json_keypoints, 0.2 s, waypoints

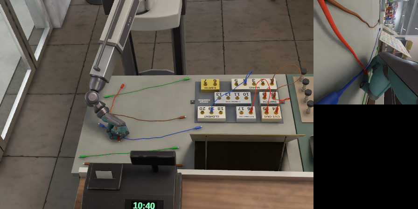R 721 -17 -2, 73 7 -68, -10 100 0, 0, tips 17 38 102, 19 60 104, 6 33 77, -8 29 70, -16 30 61. Base. Camera 1724 432 1484, -63 -15 -76, -13 99 -9
{"arm": {"points": [633.7, -25.5, 79.8, 721.8, -26.8, -2.3, 719.8, -6.9, -2.3], "thumb": [17.5, 38.5, 102.3], "index": [18.6, 60.3, 103.5], "middle": [6.5, 32.7, 77.1], "ring": [-8.0, 28.9, 70.1], "little": [-16.2, 29.6, 60.6]}, "base": [0.0, 0.0, 0.000]}

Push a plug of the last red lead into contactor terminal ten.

{"arm": {"points": [634.2, -25.9, 77.2, 722.5, -27.4, -4.7, 720.5, -7.5, -4.8], "thumb": [18.5, 46.4, 98.4], "index": [20.6, 49.4, 97.5], "middle": [6.5, 31.7, 73.1], "ring": [-8.0, 27.9, 66.1], "little": [-16.2, 29.8, 59.3]}, "base": [0.1, -0.1, 0.000]}
